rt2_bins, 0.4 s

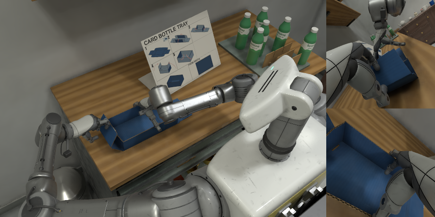R 619 -8 48, -14 0 -99, 99 -4 -14, 104, tips 6 -33 121, 27 150 109, 6 108 136, -19 149 111. L 635 200 93, 3 -50 -87, -6 87 -50, 24, tips 15 -23 122, 17 -79 123, 7 -47 81, -11 -43 71. Base. Camera -124 428 1115, 54 -38 -75, -56 -83 1

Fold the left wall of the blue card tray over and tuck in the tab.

0 128 128 128 128 128 128 0 128 128 128 128 128 128 128 128 128 128 128 128 129 87 107 121 127 113 194 128 128 128 128 128 128 128 128 128 128 128 128 128 128 128
